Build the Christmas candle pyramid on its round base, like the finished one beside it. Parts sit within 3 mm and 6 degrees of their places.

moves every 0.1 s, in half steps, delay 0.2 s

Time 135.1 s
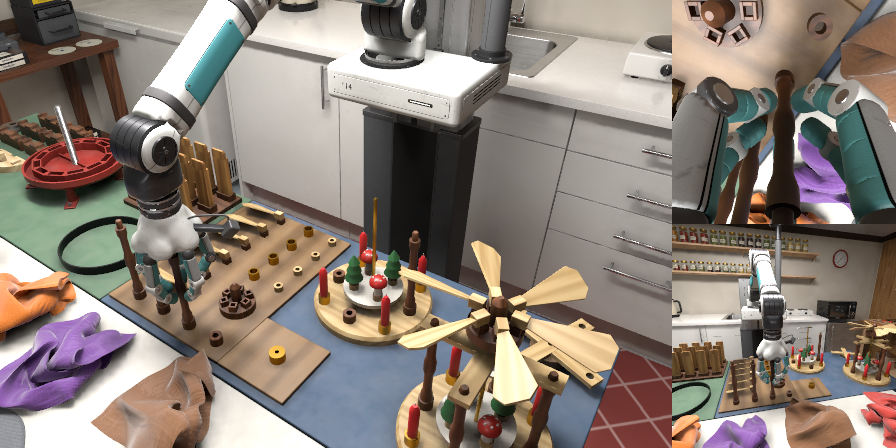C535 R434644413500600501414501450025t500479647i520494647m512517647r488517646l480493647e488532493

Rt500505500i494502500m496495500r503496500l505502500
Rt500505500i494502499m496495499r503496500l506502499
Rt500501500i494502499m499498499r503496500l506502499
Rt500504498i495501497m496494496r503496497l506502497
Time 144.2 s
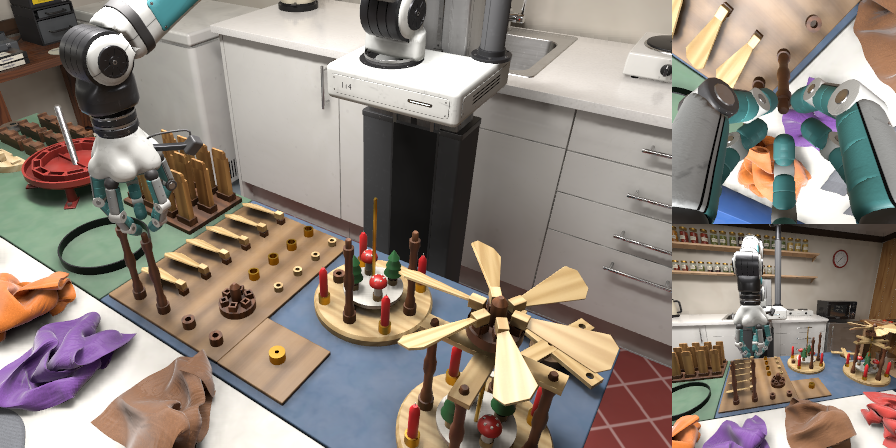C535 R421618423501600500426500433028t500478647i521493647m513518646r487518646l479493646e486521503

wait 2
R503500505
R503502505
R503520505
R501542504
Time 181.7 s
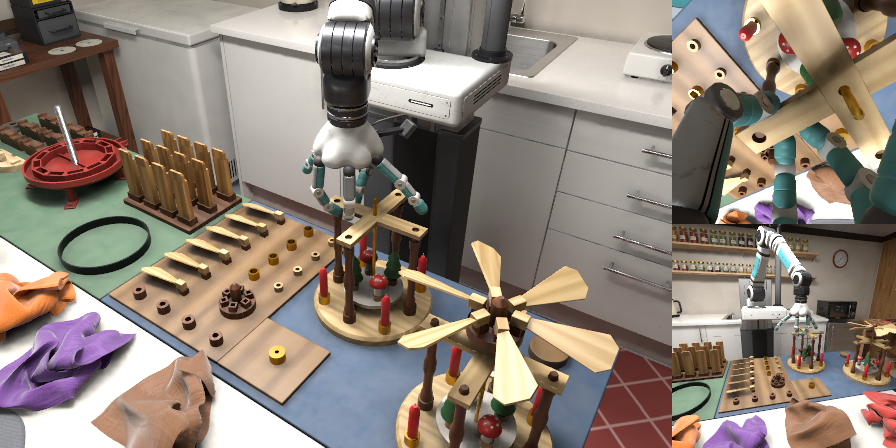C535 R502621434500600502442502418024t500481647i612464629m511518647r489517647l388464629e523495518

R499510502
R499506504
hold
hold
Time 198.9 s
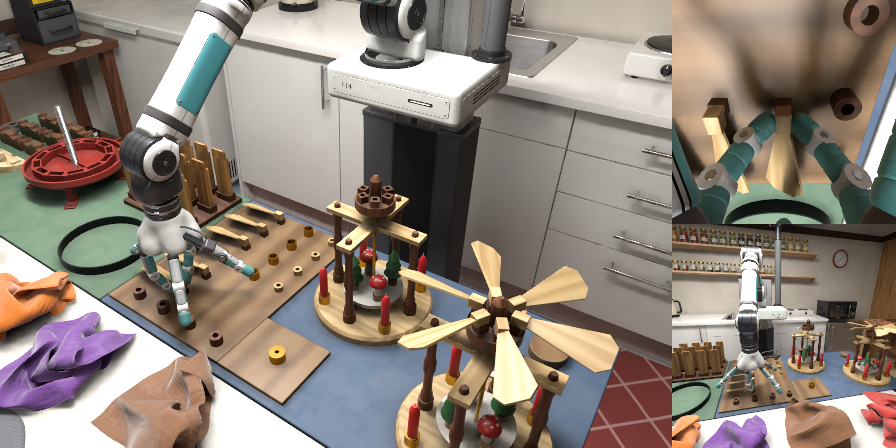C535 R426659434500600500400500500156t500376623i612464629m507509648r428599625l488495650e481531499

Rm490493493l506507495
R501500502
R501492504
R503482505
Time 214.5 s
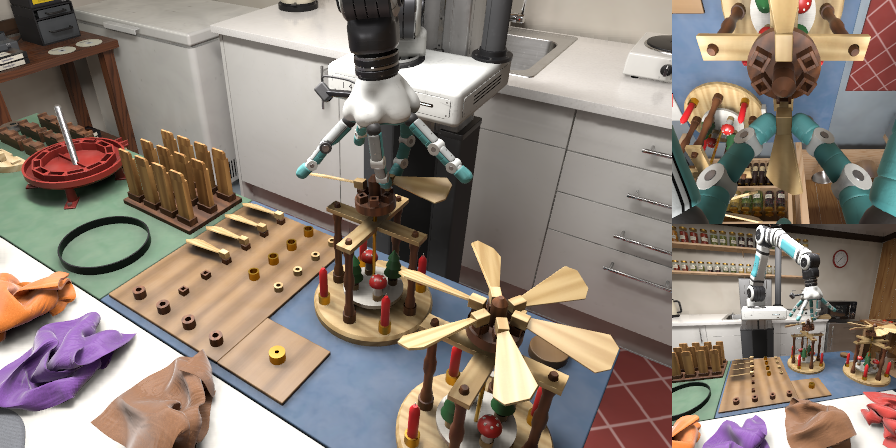C535 R516601424512599493599488501157t500376623i612464629m507509648r428599625l489496648e526492524

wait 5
R501502504
R501504504499500502500
R501504504501500502500
R501502504
R499504504
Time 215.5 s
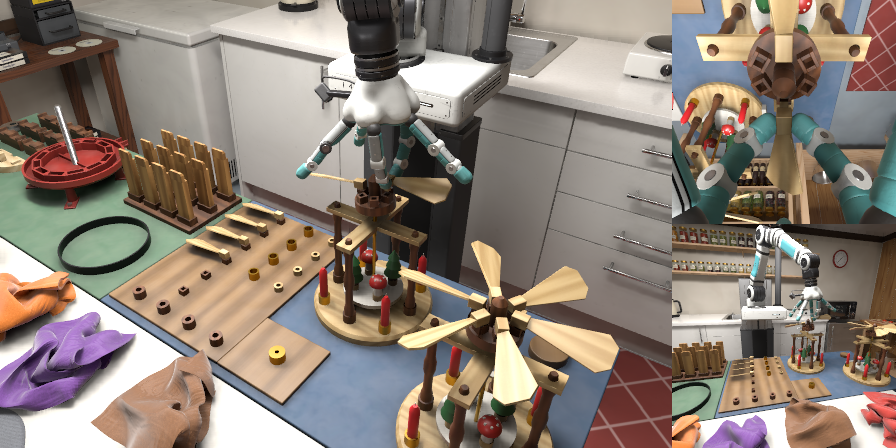C535 R516601424511599493599489501157t500376623i612464629m507509648r428599625l489496648e526492524

R499506504
R501508502
R503508503
hold
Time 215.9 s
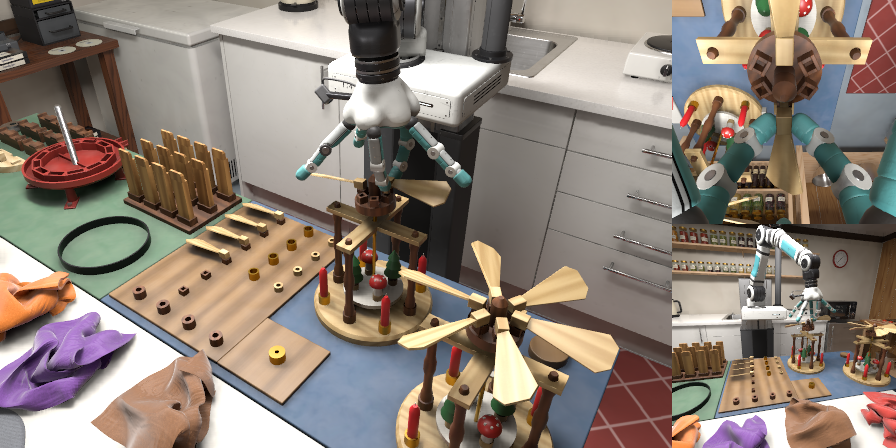C535 R516602424510599493599490501157t500376623i612464629m507509648r428599625l489496648e526492523

R501502504
hold
hold
hold
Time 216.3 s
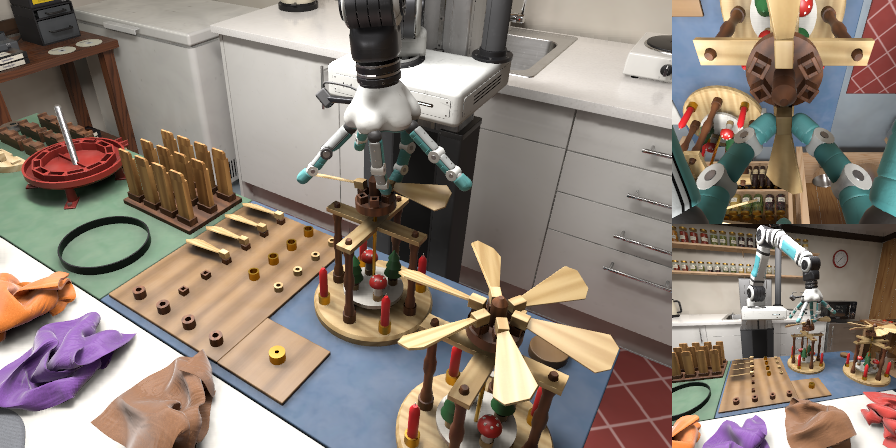C535 R516603424510599493599490501157t500376623i612464629m507509648r428599625l489496648e526492523

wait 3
R501502504499500502500
R503506503500500506500
R506510502504500509500
R506510500504500509500
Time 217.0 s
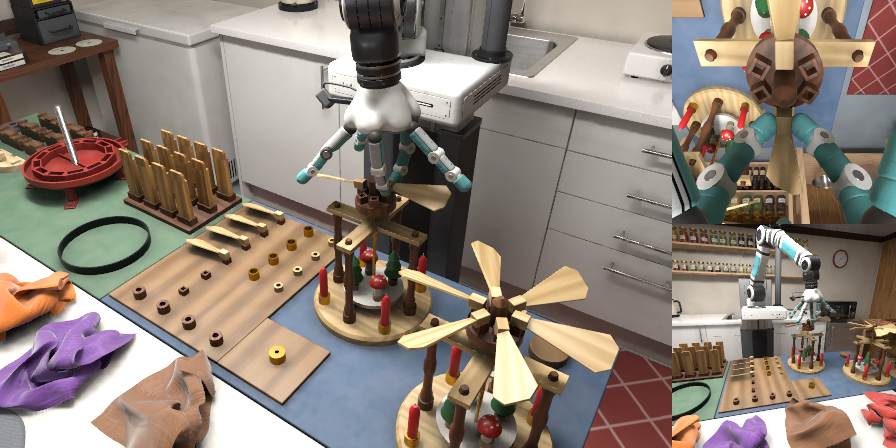C535 R516604424509599494600491501157t500376623i612464629m507509648r428599625l489496648e527492523

R506510502504500507500
R503506503503500505500
hold
hold
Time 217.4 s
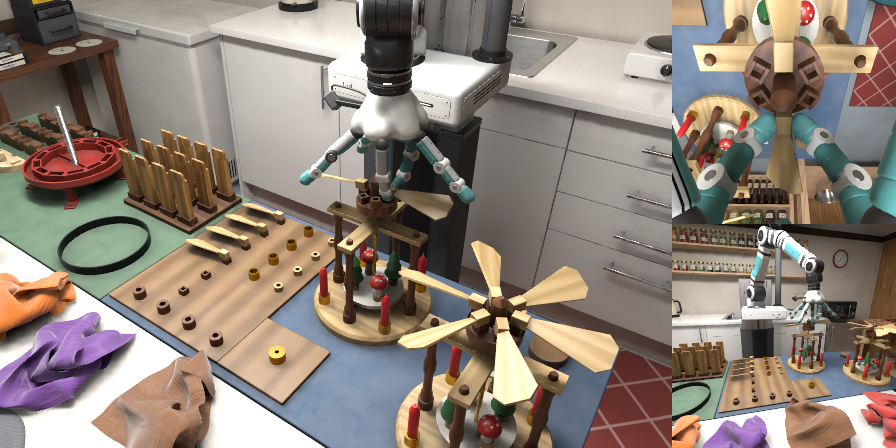C535 R517606424503600497600497501157t500376623i612464629m507509648r428599625l489496648e528493520

hold
Rt500503503m504505500l494498500
Rt500500501m505507500l492497500
Rl492497500
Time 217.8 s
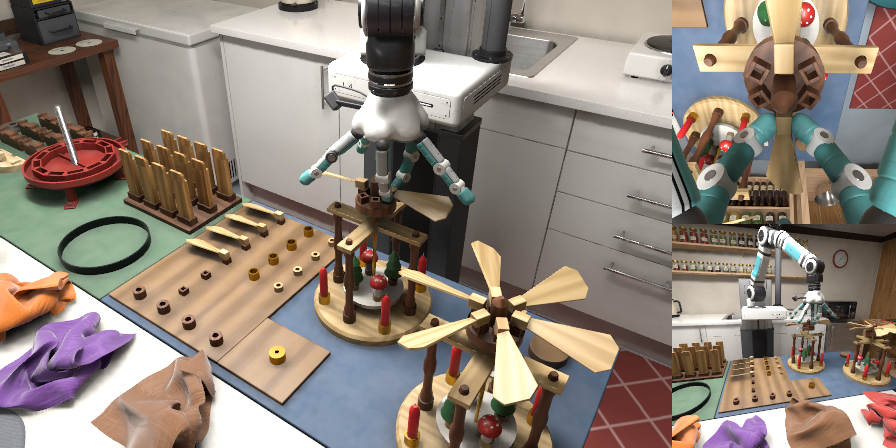C535 R517606424503600497600497501157t500376624i612464629m508510648r428599625l488496648e528493520

Rt500500499m504506500l493498500
Rt500502501m501502499l498500499
Rt500504503
Rt500504502
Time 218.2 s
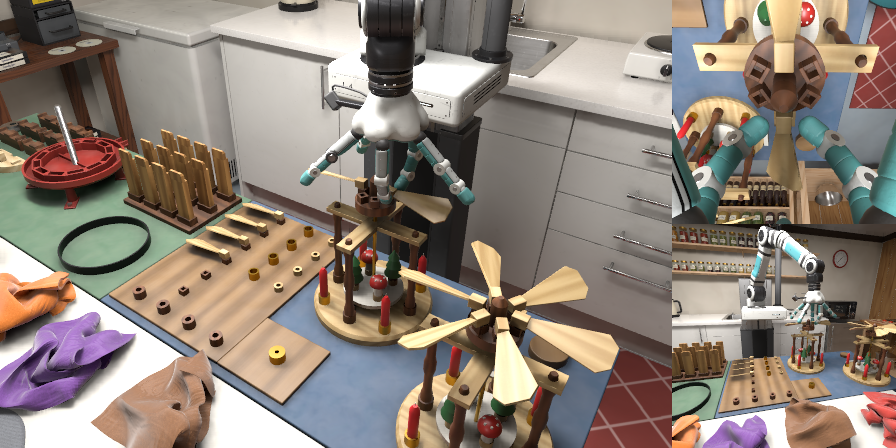C535 R517606424503600497600497501158t500378625i612464629m513517647r428599625l480493648e528493520

hold
hold
R501486504
R498470506500504500500
R491454508500516500500
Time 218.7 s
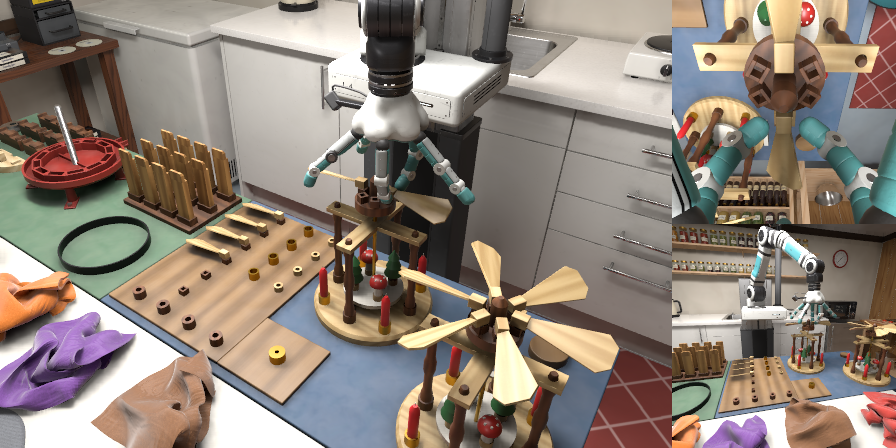C535 R517606424503600497600497501158t500382627i612464629m512516647r428599625l481494647e528493520

R480450513500528500500
R456464523501544498500
R434486533502558499500
R418502539502566499500
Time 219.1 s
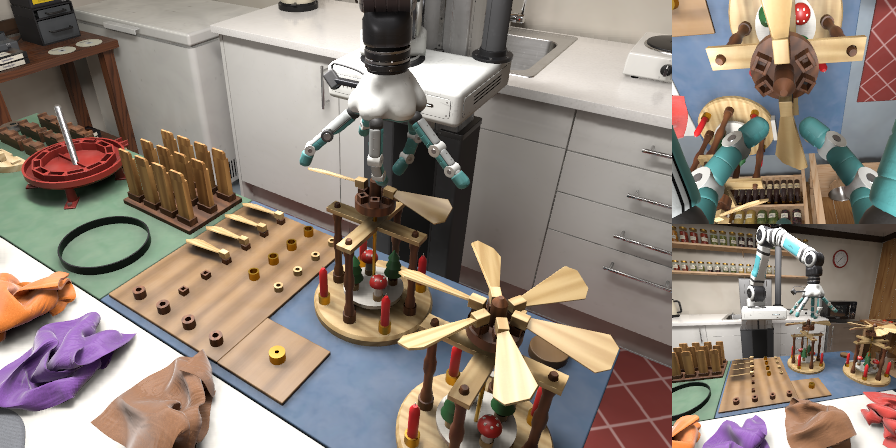C535 R513596425502600496599497485158t500382627i612464629m512516647r428599625l481494647e527491526

R413508542502568499500
R413510542502566499500
R413510542502566499500
R413512542502566499500
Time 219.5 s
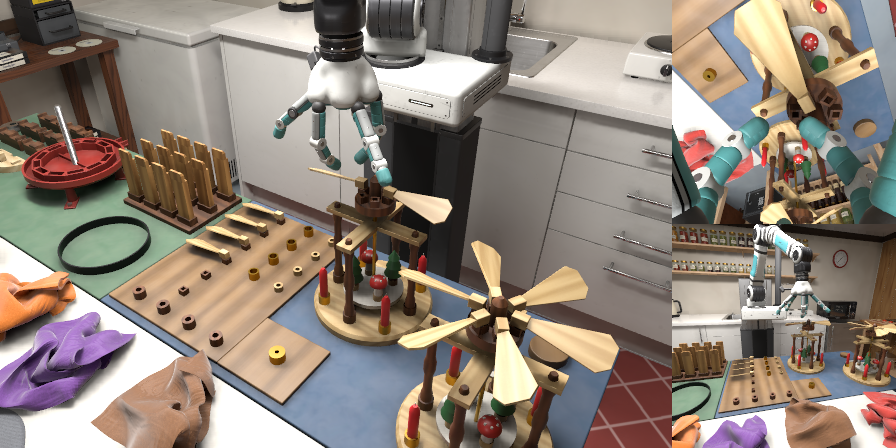C535 R498596432503600497583496445158t500382627i612464629m512516647r428599625l481494647e524490529

R413512542502566501500
R413512542504566501500
R413510542502566501500
R411510541502566501500
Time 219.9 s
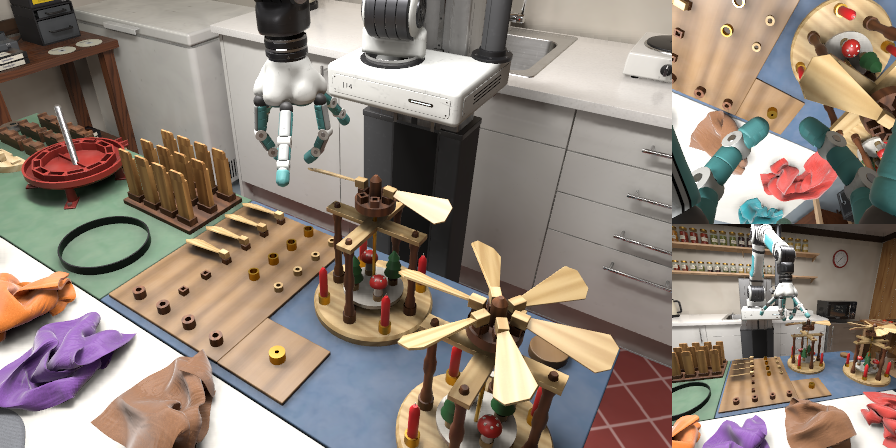C535 R477599441502600497541497409158t500382627i612464629m512516647r428599625l481494647e518490530

R411510543502566501500
R413512542502566501500
R416514540502568501500
R427524535502568501500
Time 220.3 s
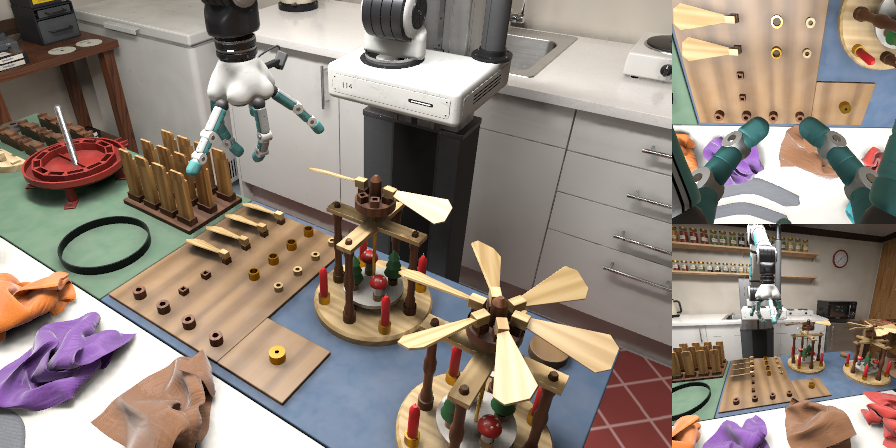C535 R457602450502600498491498400158t500382627i612464629m512516647r428599625l481494647e511492530

R446542528502566501500
R468564516502566501500
R487584509502566501500
R499594504499566502500
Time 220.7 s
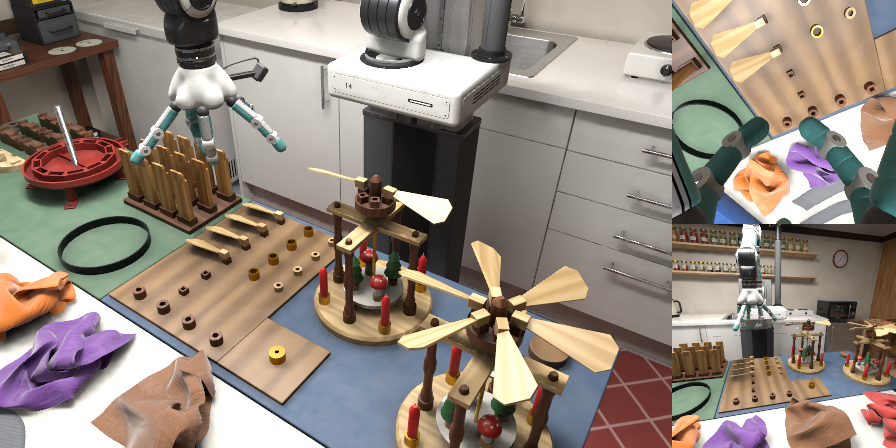C535 R443609456501600499444500417158t500382627i612464629m512516647r428599625l481494647e504495527

R503596505499566502500
R503596505499566502500
R501596502500566500500
R501592502500560500500
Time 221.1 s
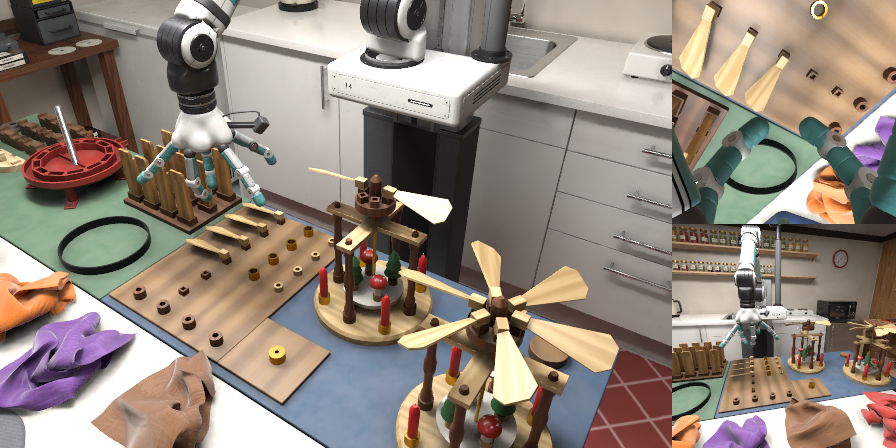C535 R442629456501600499411500455158t500382627i612464629m512516647r428599625l481494647e497501519

R501582502499552502500
R501560502499534502500
R501538502500516500500
R501518504500506500500
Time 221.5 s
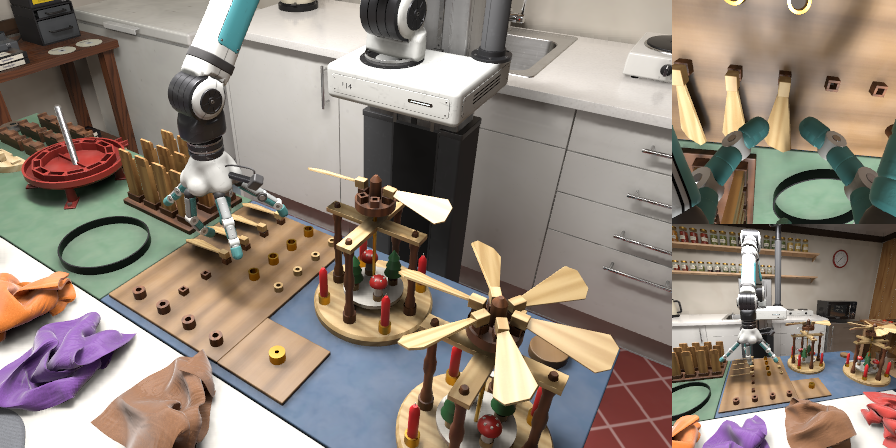C535 R442648456500600500400500495158t500382627i612464629m512516647r428599625l481494647e491509512

hold
hold
hold
R502512501
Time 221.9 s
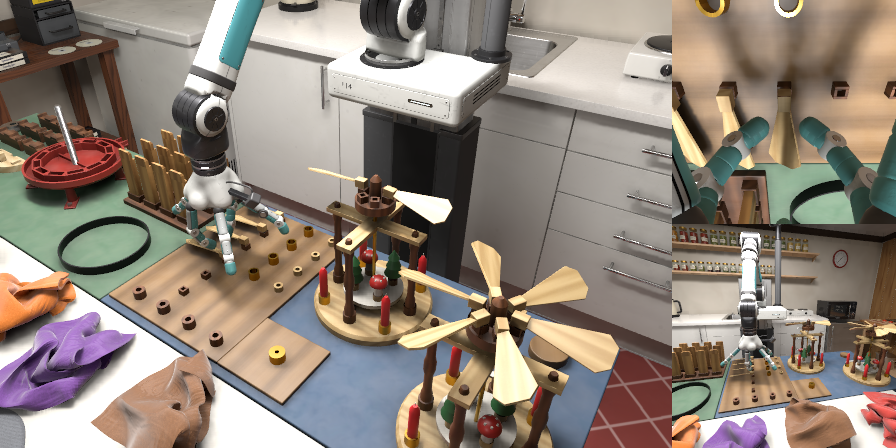C535 R442651456500600500400500500158t500382627i612464629m512516647r428599625l481494647e490511511

R502524501
R502532501
R501530502
R501524504
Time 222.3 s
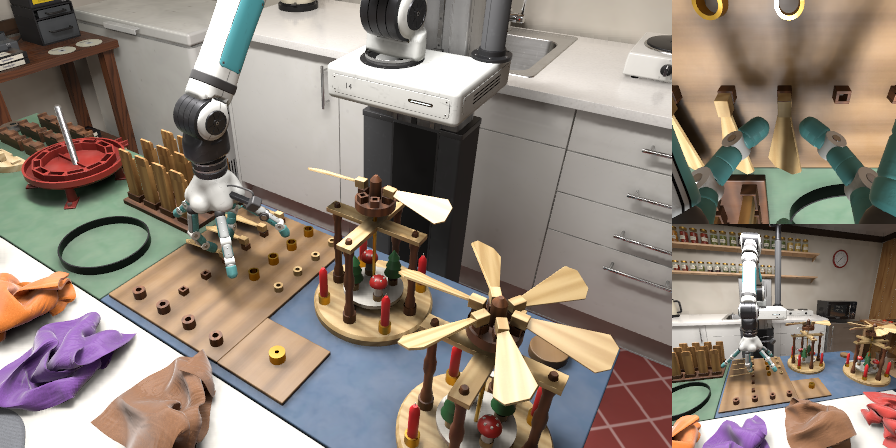C535 R442655456500600500400500500158t500382627i612464629m512516647r428599625l481494647e489513509

R499514502
hold
R501502502
hold
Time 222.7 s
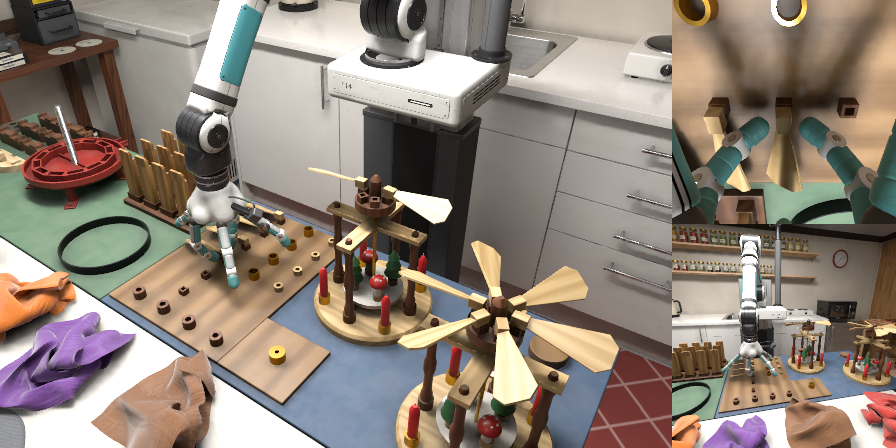C535 R442659456500600500400500500158t500382627i612464629m512516647r428599625l481494647e488515508

hold
Rm495493500l508503500
hold
Rm495493499l508503499
Rm497496499
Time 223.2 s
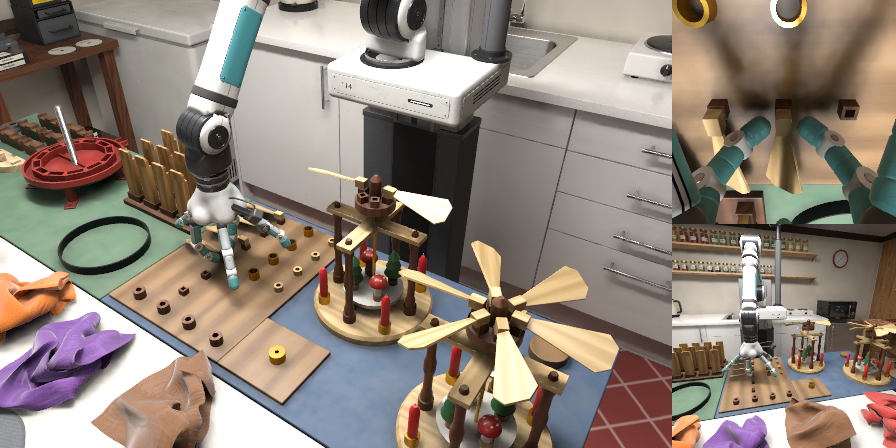C535 R442659456500600500400500500156t500382627i612464629m510514647r428599625l484495648e488515508

Rm497496499l505502499
Rm495494498l508502497
Rm493492497l510503496
Rm491492495l512504494
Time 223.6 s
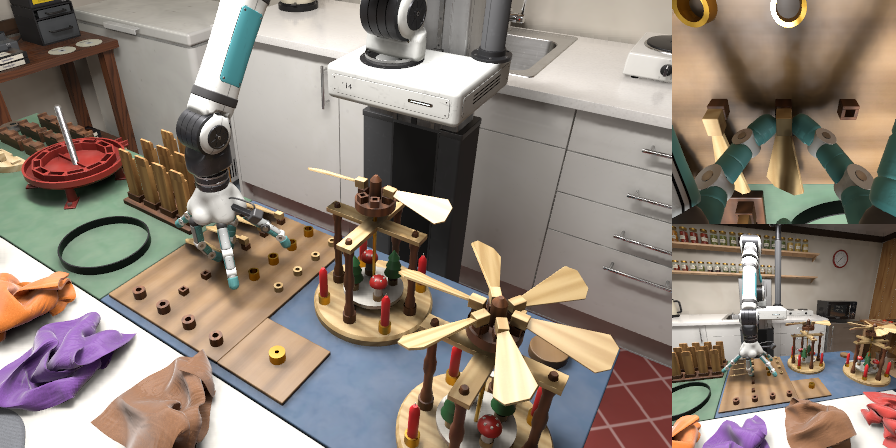C535 R442659456500600500400500500153t500382627i612464629m508510648r428599625l488496648e488515508

Rm490491493l513506493
Rm489491492l514508491
hold
hold
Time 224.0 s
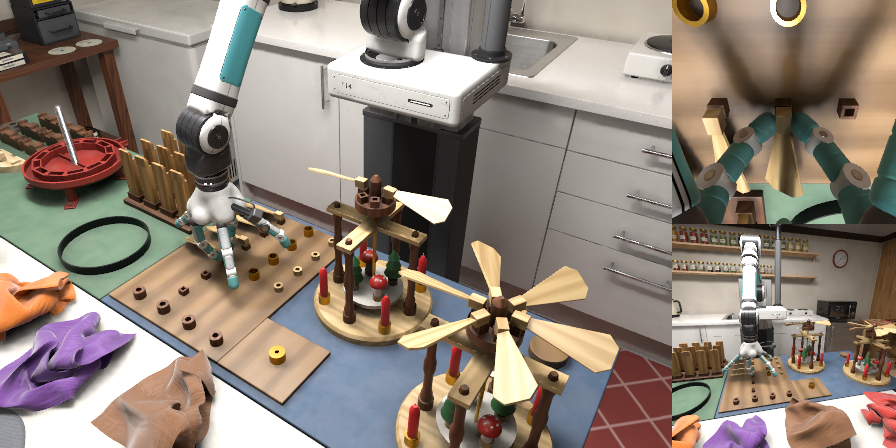C535 R442659456500600500400500500152t500382627i612464629m507509648r428599625l489495648e488515508

R501494504
R501482502
R506466500498496499500
R513450498498492499500
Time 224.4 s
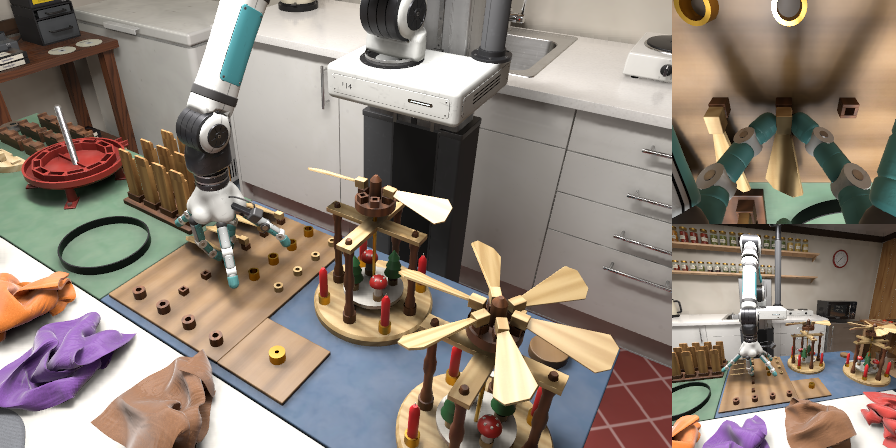C535 R442657456500600500400500500152t500382627i612464629m508509648r428599625l489495648e488514509

R527434491499484502500
R540424484499478502500
R550418479500472500500
R552418477500470500500
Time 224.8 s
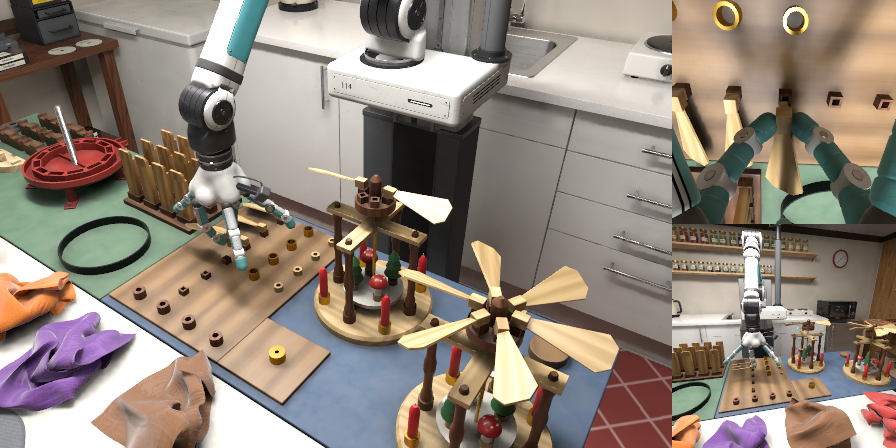C535 R448644453499600499401499489152t500382627i612464629m508509648r428599625l489495648e496506513

R552416477500468500500
R552416477500468500500
R552416477501470502500
R554416478501470502500
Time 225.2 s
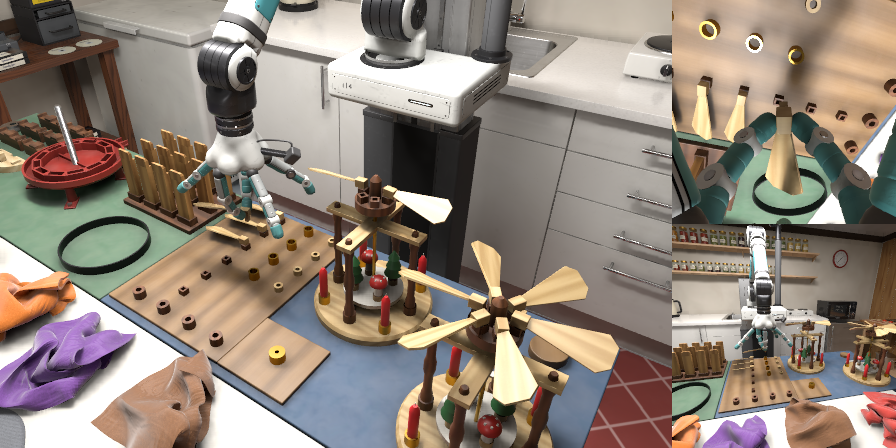C535 R459626448499600499406498465152t500382627i612464629m508509648r428599625l489495648e507497520

R554416478500468500500
R555420476500468500500
R562434474500468500500
R571448470500470500500
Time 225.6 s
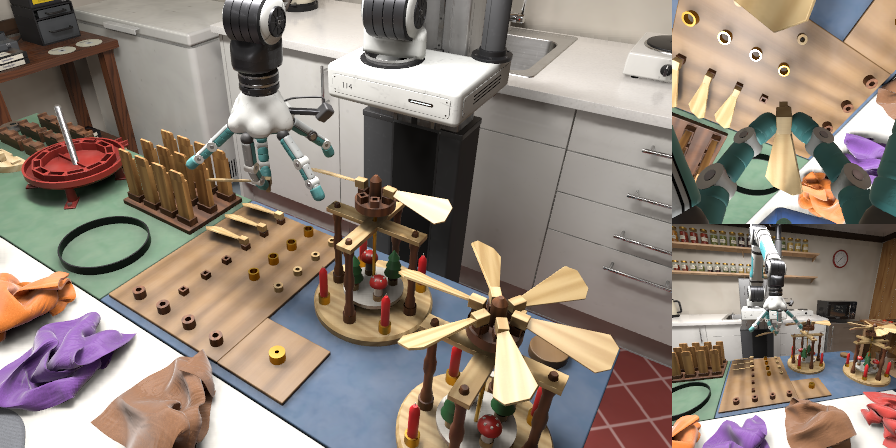C535 R471608442497600499417497444152t500382627i612464629m508509648r428599625l489495648e516492527

R579466464500470500500
R586480460500468500500
R593486460502468501500
R590488461499470502500
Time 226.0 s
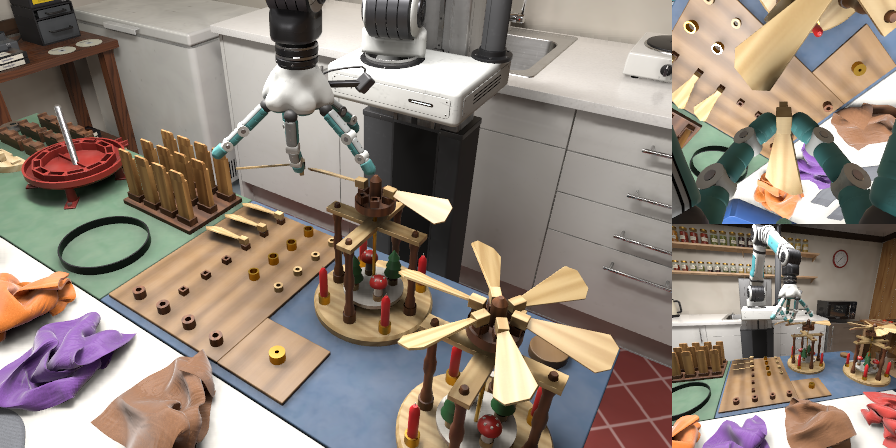C535 R488599434497600498433497426152t500382627i612464629m508509648r428599625l489495648e522491527

R576498468499474502500
R559508475500480500500
R535514487501488498500
R515518498
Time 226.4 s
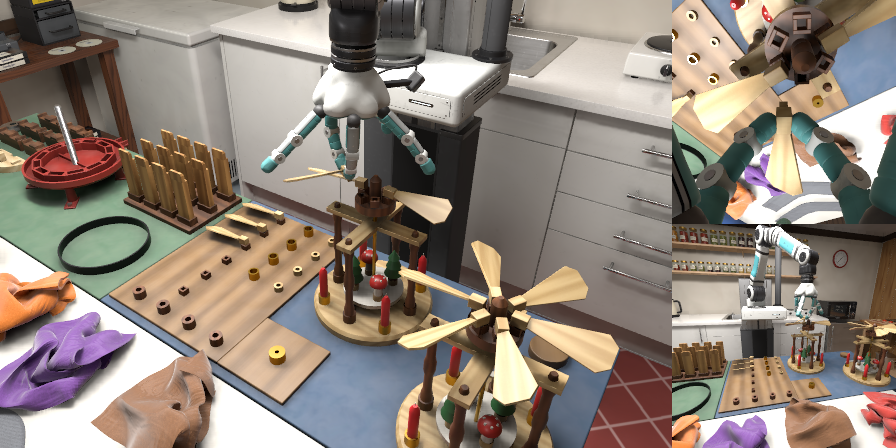C535 R503598426495600498447496415152t500382627i612464629m508509648r428599625l489495648e525491525

hold
R501502504498500499500
hold
hold
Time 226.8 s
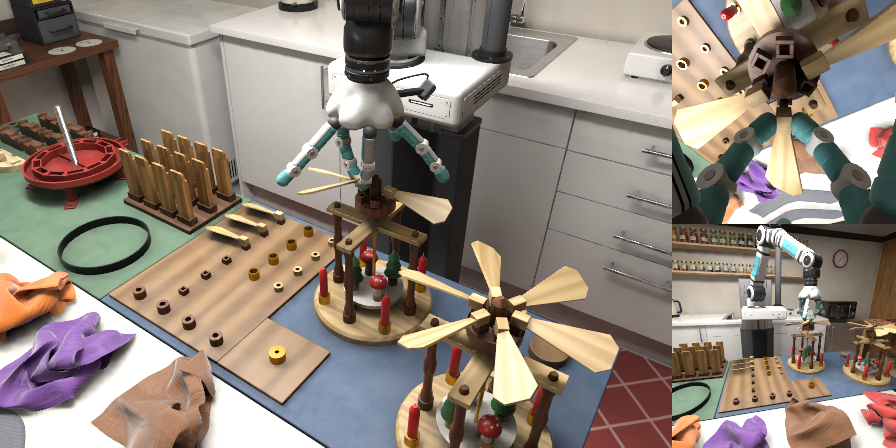C535 R506601425496600498450497413152t500382627i612464629m508509648r428599625l489495648e526493522

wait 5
R501502504
R501504502499498498500
R501504502
hold
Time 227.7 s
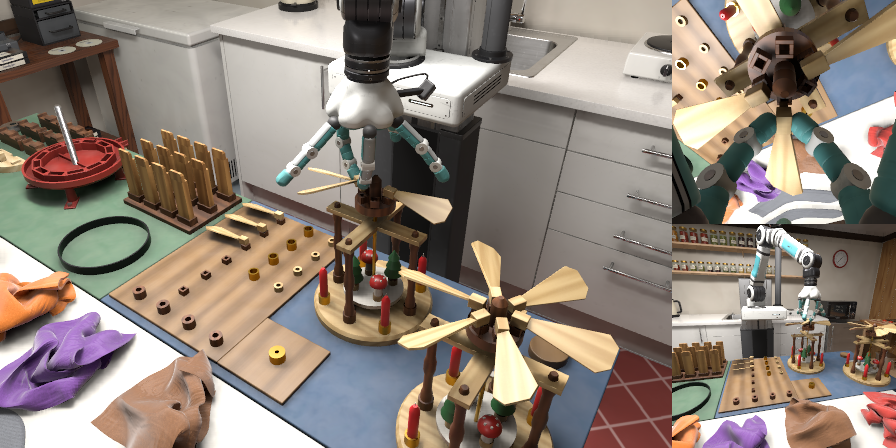C535 R506601425497600498451497413152t500382627i612464629m508509648r428599625l489495648e526493522

R501504504
R501506504498500499500
R501508504
R501506504
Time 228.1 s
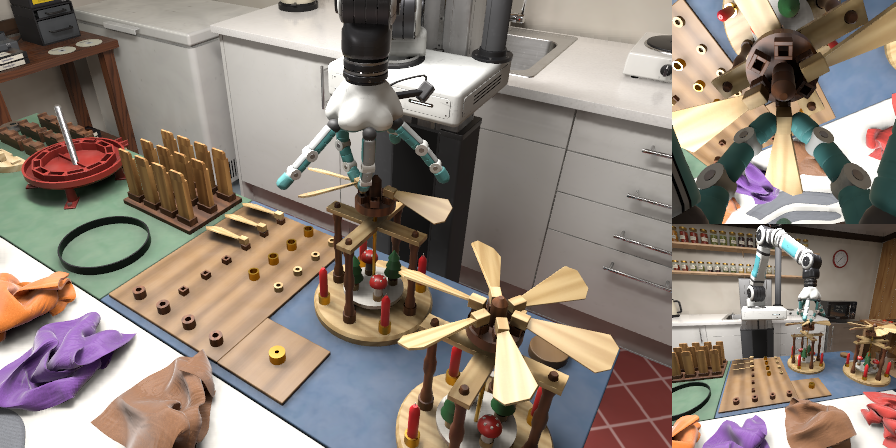C535 R506603425498600497451496413152t500382627i612464629m508509648r428599625l489495648e526493522

R501506504
hold
hold
hold
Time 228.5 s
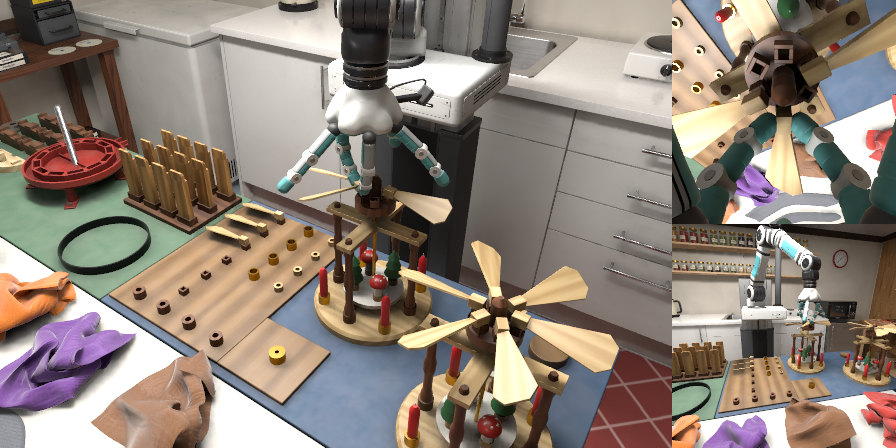C535 R506604425498600497451496413152t500382627i612464629m508509648r428599625l489495648e526493522

hold
R501504504498500499500
R501510504
R501510504498500499500
R501508504
hold
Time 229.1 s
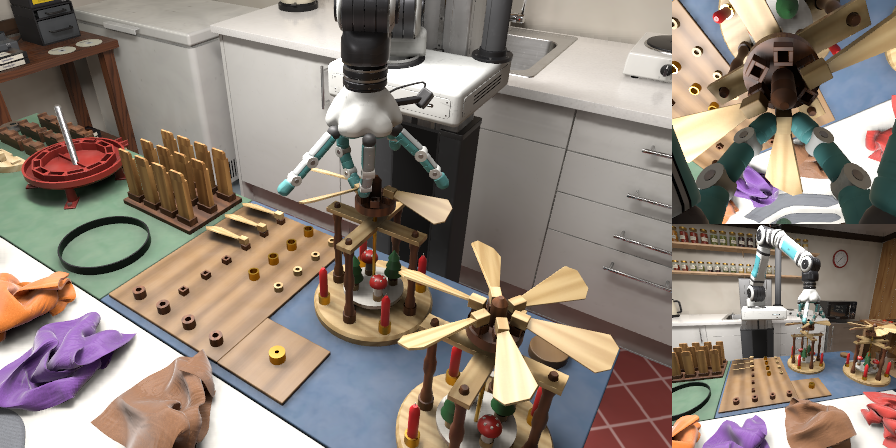C535 R507605425498600496451495413152t500382627i612464629m508509648r428599625l489495648e526493521

hold
hold
hold
Rm505507500l492497500
hold
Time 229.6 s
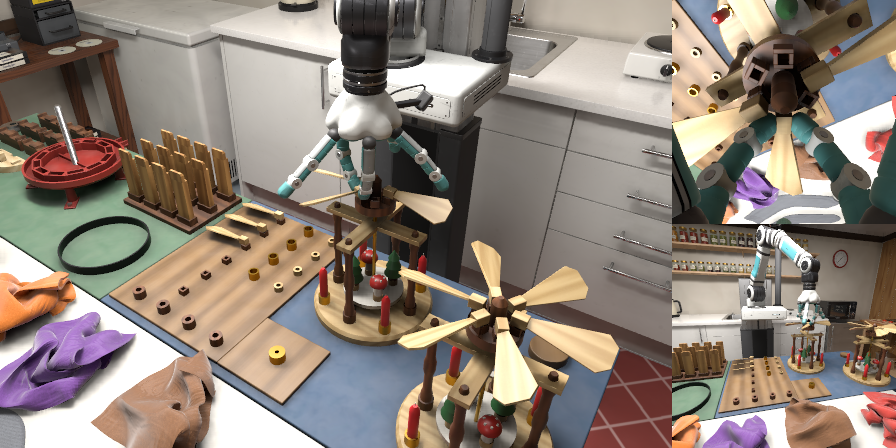C535 R507606425498600496451495413152t500382627i612464629m508509648r428599625l489495648e526493521

Rm505507500l492497500
Rm504505501l494498501
Rm501502500l498500500
Rm499500499
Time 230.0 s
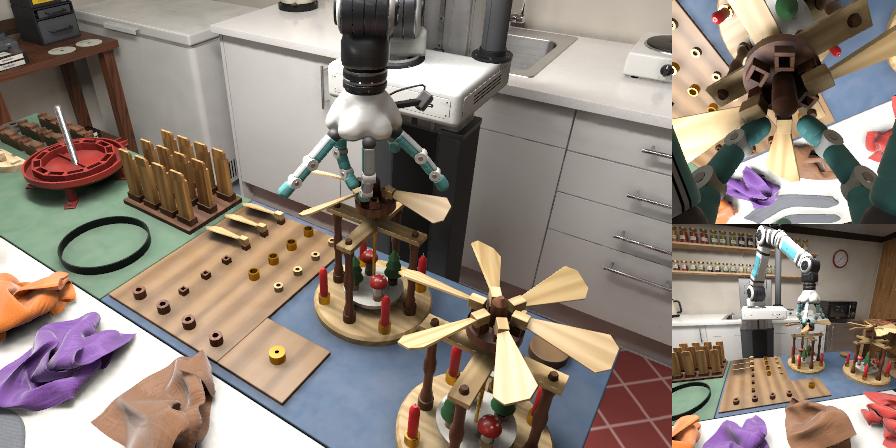C535 R506606425498600496451495413157t500382627i612464629m512515648r428599625l482493648e526493521

Rl500501499
Rl500501499
hold
hold
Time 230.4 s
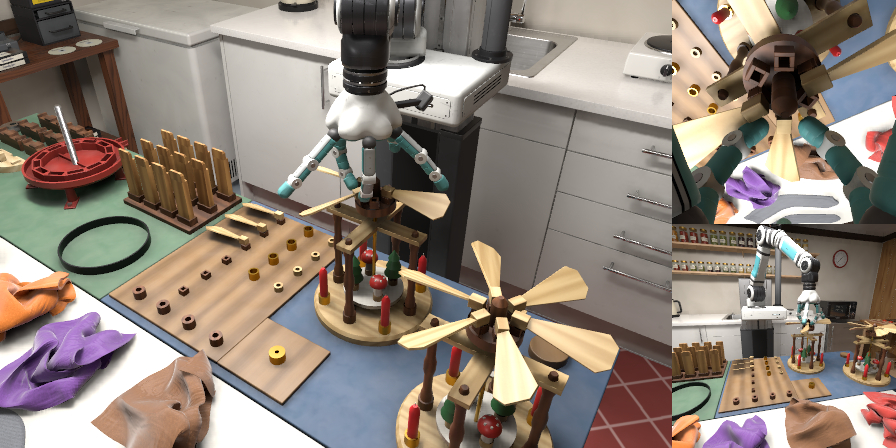C535 R506606425498600496451495413158t500382627i612464629m512516647r428599625l481493647e526493521

R501488504
R498474508500502500500
R482464518500508500500
R464462531500516500500
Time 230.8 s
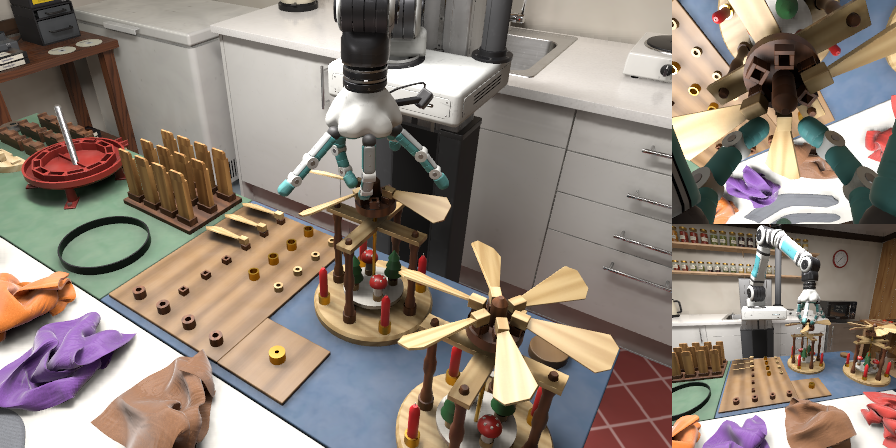C535 R506603425498600496450495413158t500382627i612464629m512516647r428599625l481494647e526492523

R441474548501524498500
R424490562501532498500
R414498567501536498500
R414504567501536498500
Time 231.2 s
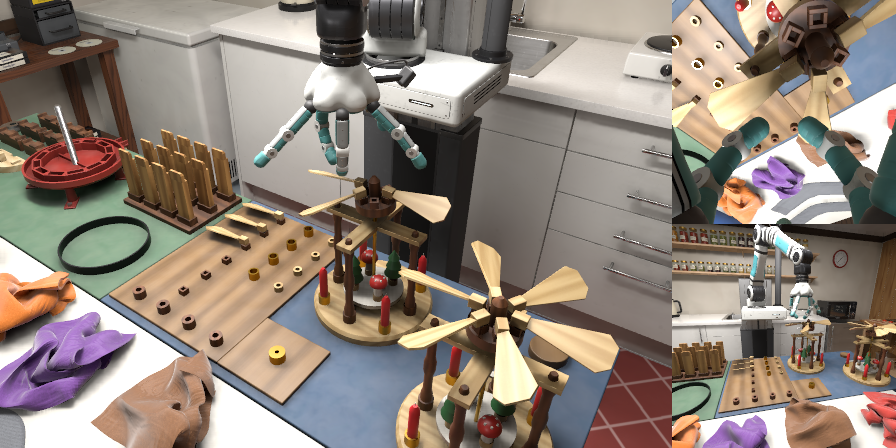C535 R497598432499600496439496421158t500382627i612464629m512516647r428599625l481494647e525490528

R422518563502536499500
R427536558502536501500
R435556552502536501500
R441572548502536501500
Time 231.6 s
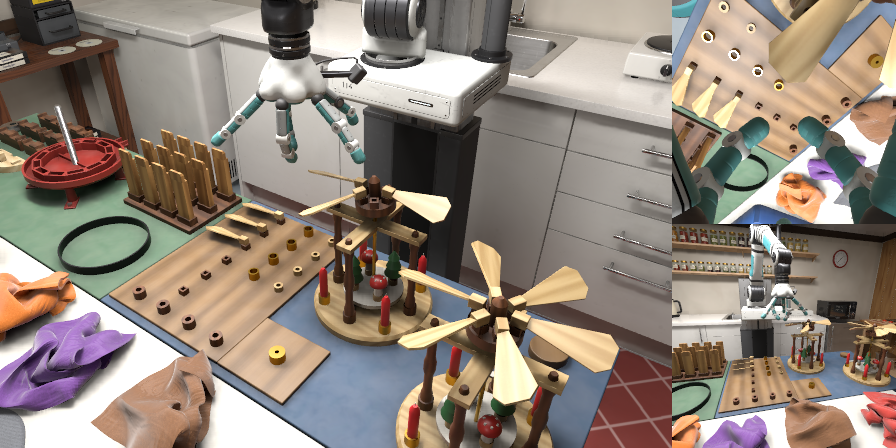C535 R479600446499600497420498440158t500382627i612464629m512516647r428599625l481494647e521489534

R444582544500536500500
R446582545500536500500
R445582547502536499500
R446582545502536499500
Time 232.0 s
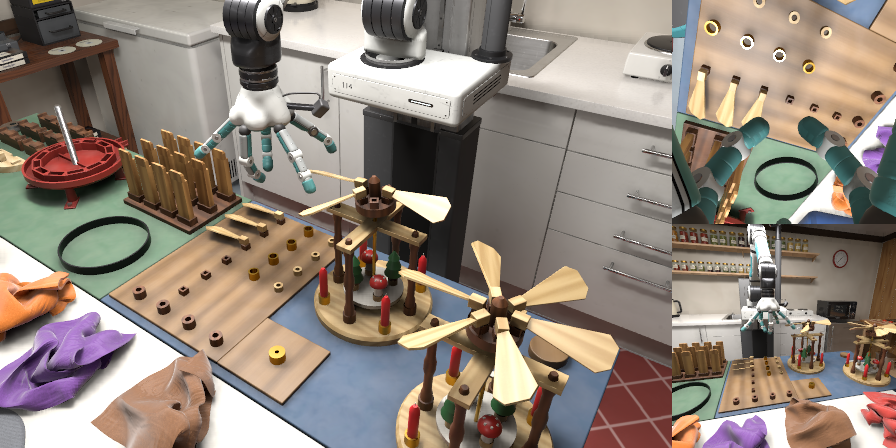C535 R464619456499600498405499468158t500382627i612464629m512516647r428599625l481494647e513492529

R446584543500534500500
R452584538499532502500
R466586530500524500500
R480582519500514500500
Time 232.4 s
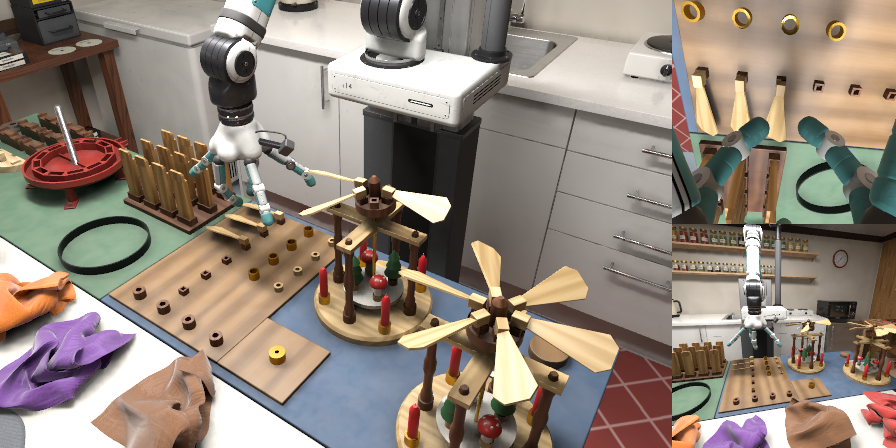C535 R453637465500600500400500493158t500382627i612464629m512516647r428599625l481494647e501498523

R491564510
R499540504
R503518503499500502500
hold
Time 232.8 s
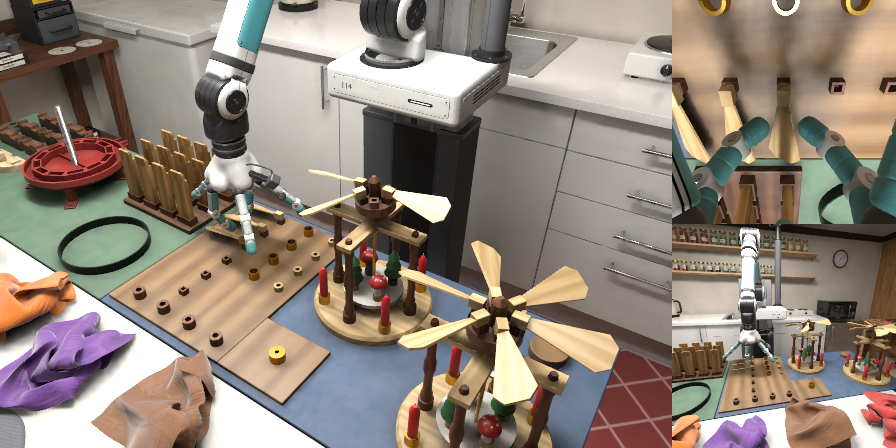C535 R450650467501600500400501500158t500382627i612464629m512516647r428599625l481494647e495504518

hold
hold
R499512502
R499524502500498500500
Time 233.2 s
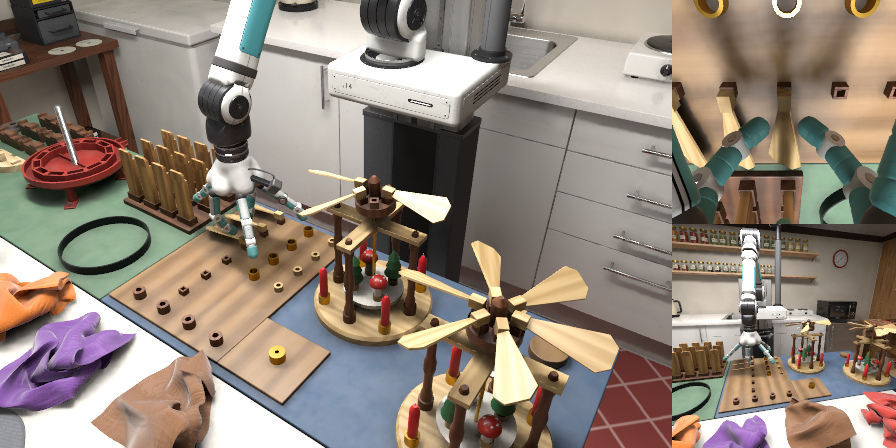C535 R450651467500600500400500500158t500382627i612464629m512516647r428599625l481494647e494505516

R501532502
R501530502
R501524502
R501514502
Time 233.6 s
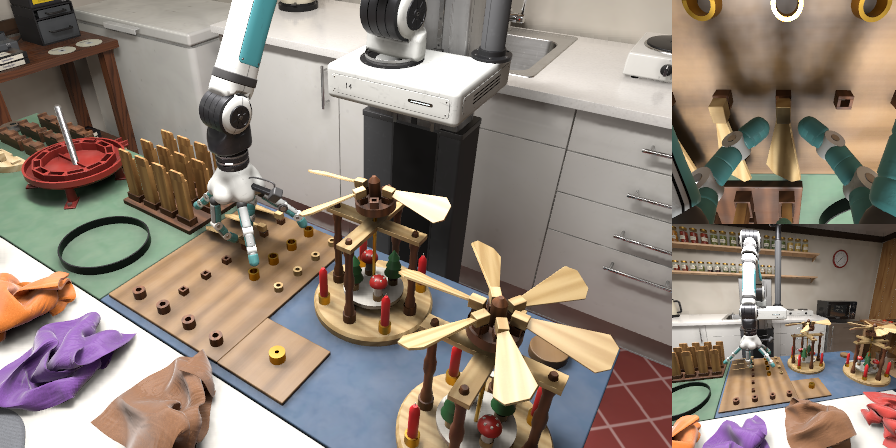C535 R450657467500600500400500499158t500382627i612464629m512516647r428599625l481494647e491508513

R501508504
hold
hold
hold
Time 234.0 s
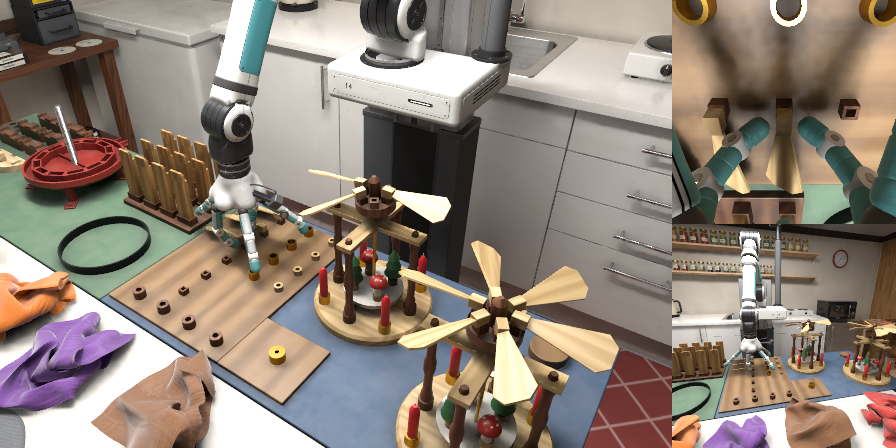C535 R450659467500600500400500499158t500382627i612464629m512516647r428599625l481494647e490510513

Rm495493499l508503499
hold
Rm495493499l508502499
Rm497497500l505501500
Rm496496499l508502499
R501500502m494494498l508503499
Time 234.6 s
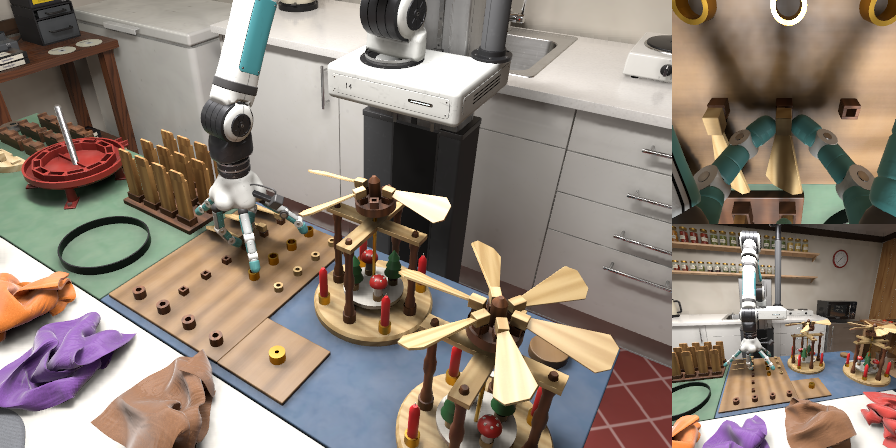C535 R450659467500600500400500499153t500382627i612464629m508510647r428599625l487496647e490509513

Rm493492497l508504498
Rm491491494l510505495
Rm490490492l512507492
Rm491493493l509507494
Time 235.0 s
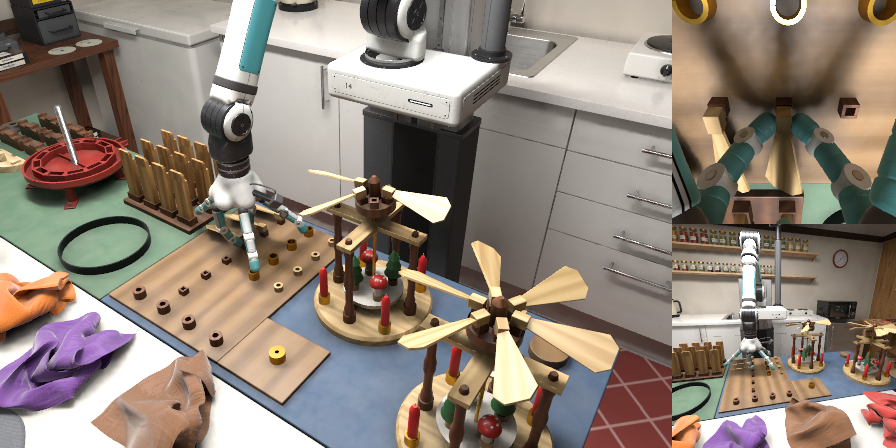C535 R450659467500600500400500499152t500382627i612464629m507509649r428599625l488495649e491509513

hold
hold
R501494502
R501484502
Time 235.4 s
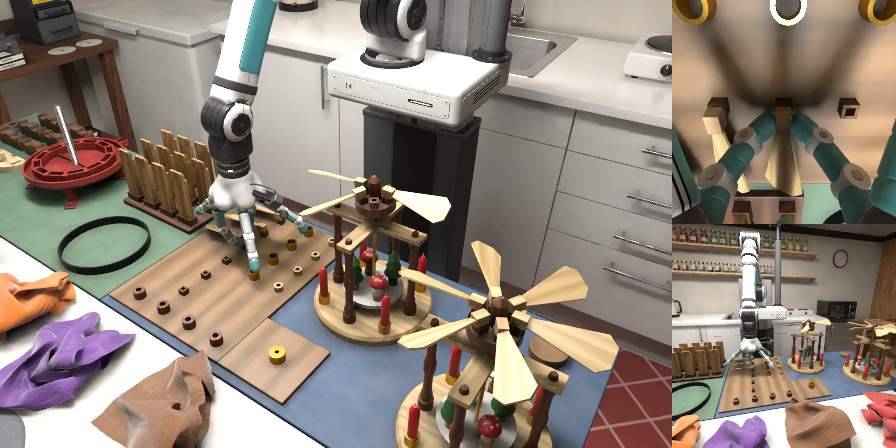C535 R450659467500600500400500499152t500382627i612464629m507509648r428599625l488496649e491509513

R504468501500494500500
R509456498500482500500
R516450494501466498500
R524450490501450498500
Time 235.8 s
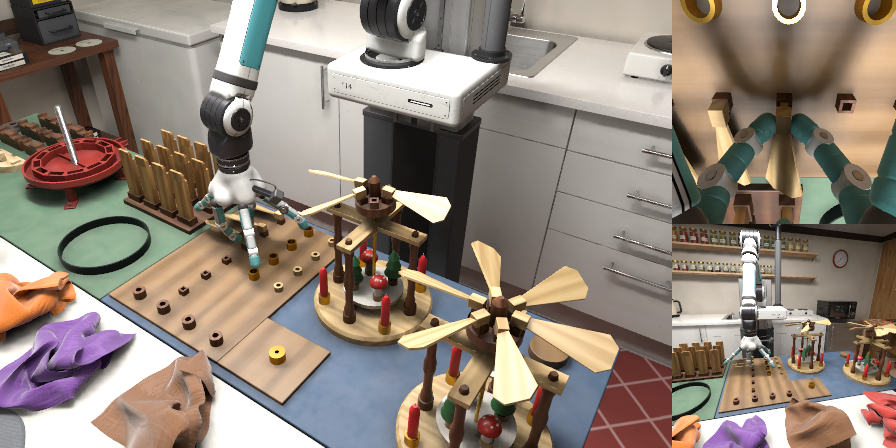C535 R451654467500600500400500496152t500382627i612464629m507510648r428599625l488496649e494506515

R527448487501440498500
R527448487501436498500
R529448485501434498500
R529448485499434498500
